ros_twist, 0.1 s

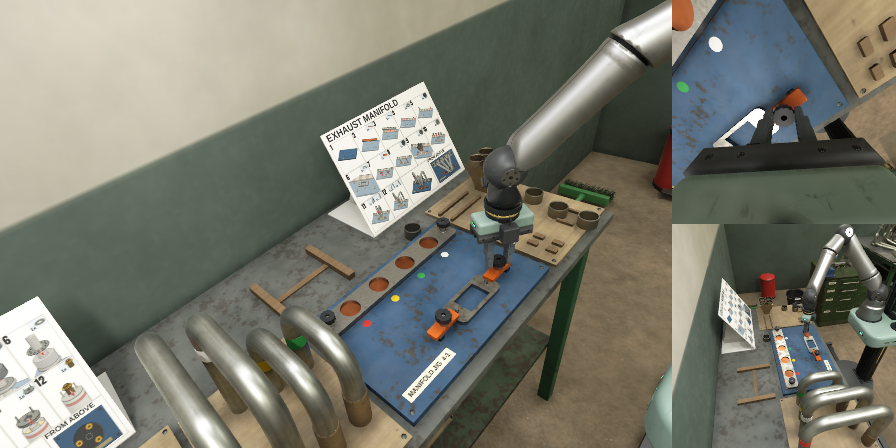R 466 33 45, 0 0 -100, -56 -83 0, 29. Base. Camera 133 662 675, 67 -47 -58, -66 -74 -16

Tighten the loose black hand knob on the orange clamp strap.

twist: {linear: {x: 0.000, y: 0.000, z: 0.000}, angular: {x: 0.00, y: 0.00, z: -1.66}}
gripper: {position: 0.000}
cmd_vel: {linear: {x: 0.000, y: 0.000}, angular: {z: 0.00}}
